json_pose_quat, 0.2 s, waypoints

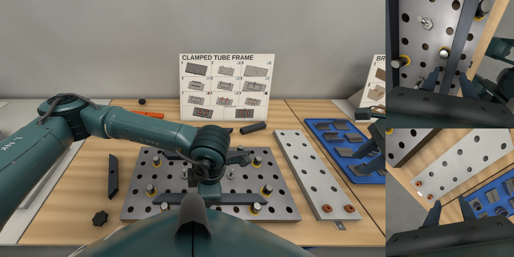R 339 -469 992, 0 1 -100, 93 -37 0, 42. L 277 -35 931, 0 -1 -100, -100 -3 0, 48. Base. Head 0 45. Camera 111 -1 1351, 71 0 -71, 0 -100 0
{"right": {"position": [0.339, -0.469, 0.992], "rotation": [0.004, -0.828, -0.561, -0.002], "gripper": 0.042}, "left": {"position": [0.277, -0.035, 0.931], "rotation": [0.005, 0.718, -0.696, 0.003], "gripper": 0.048}, "base": [0.000, 0.000, 0.000], "head": [0.000, 0.785]}

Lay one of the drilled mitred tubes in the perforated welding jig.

{"right": {"position": [0.339, -0.468, 0.992]}, "left": {"position": [0.291, 0.007, 0.951], "rotation": [0.004, 0.782, -0.624, 0.003]}, "head": [-0.002, 0.785]}
